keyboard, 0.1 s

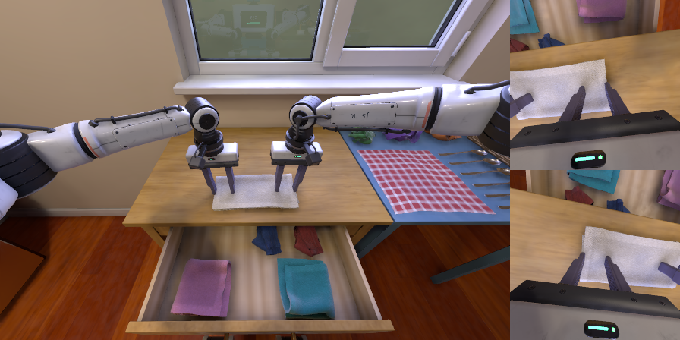R 101 447 368, -5 100 0, -100 -5 -4, 48. L -102 446 359, 5 100 1, -100 5 -3, 48. Base. Head 0 45. Camera 1289, 0 71 71, 100 0 0

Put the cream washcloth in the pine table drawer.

R> f1 L> f1
